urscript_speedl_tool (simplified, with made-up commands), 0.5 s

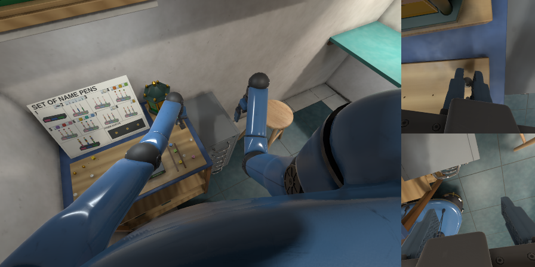R 227 701 505, 0 100 0, 94 0 35, 94. L -122 782 525, -4 98 17, 98 0 20, 15. Base. Camera 824, 0 87 50, 100 0 0

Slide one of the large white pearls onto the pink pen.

right: speedl(in_tool([0.000, 0.000, -0.102, 0.00, 0.00, 0.00]), a=5)
right: rq_move(0)
left: speedl(in_tool([0.020, 0.000, -0.101, 0.00, 0.00, 0.00]), a=5)
left: rq_move(222)
set_base([0.000, 0.000, 0.000])
